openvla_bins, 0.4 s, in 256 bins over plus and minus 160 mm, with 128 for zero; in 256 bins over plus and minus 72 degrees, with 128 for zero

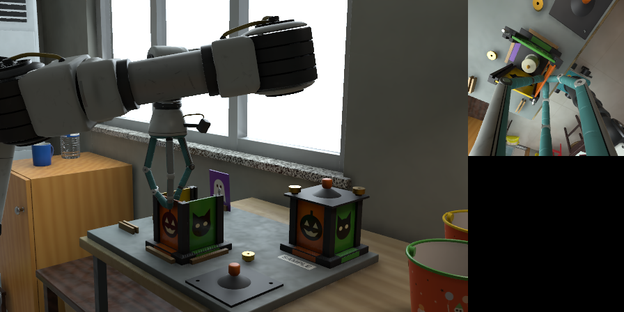R -139 101 1053, -1 98 18, -74 11 -66, 2, tips 0 -10 199, 5 2 199, -5 2 199. Base. Camera 1224, 1 -98 -18

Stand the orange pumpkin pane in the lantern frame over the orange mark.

128 128 128 128 128 128 34 128 119 128 138 134 128 119 133 128 128 128 128
